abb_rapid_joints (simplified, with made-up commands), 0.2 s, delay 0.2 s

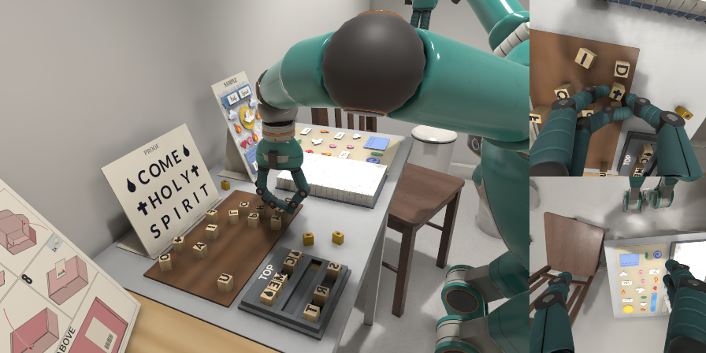R joints 154 90 -77 127 134 -104 -14, 328 -216 1043, 0 0 -100, 0 100 0, 126, tips 0 -75 146, 12 74 147, -12 74 147. L joints 141 85 -114 114 -76 71 -122, 481 278 818, 0 1 -100, -99 -14 0, 7, tips 0 20 146, 12 -19 147, -12 11 130. Torso joints 329. Base. Camera 195 842 1223, 43 -77 -47, -88 -47 -4
T_ROB_R: MoveAbsJ [154.3,90.3,-76.7,126.7,133.6,-104.1,-14.5], v10, fine, tool0;
T_ROB_R: g_MoveTo 126.1;
T_ROB_R: Set_thumb [0.0,-74.9,145.6];
T_ROB_R: Set_index [11.5,73.6,146.7];
T_ROB_R: Set_middle [-11.5,73.6,146.7];
T_ROB_L: MoveAbsJ [140.6,85.3,-114.3,114.1,-75.6,71.1,-121.6], v10, fine, tool0;
T_ROB_L: g_MoveTo 6.8;
T_ROB_L: Set_thumb [0.0,19.5,145.7];
T_ROB_L: Set_index [11.5,-19.4,147.1];
T_ROB_L: Set_middle [-11.5,10.8,129.8];
Set_torso [329.2];
Set_base [0.0,0.0,0.0];

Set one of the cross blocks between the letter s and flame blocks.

T_ROB_L: MoveAbsJ [139.8,85.0,-114.5,114.2,-76.3,70.1,-121.3], v20, fine, tool0;
T_ROB_L: g_MoveTo 3.4;
T_ROB_L: Set_thumb [0.0,15.5,145.7];
T_ROB_L: Set_index [11.5,-16.4,147.1];
T_ROB_L: Set_middle [-11.5,10.9,129.8];
Set_base [-0.1,-0.1,0.0];
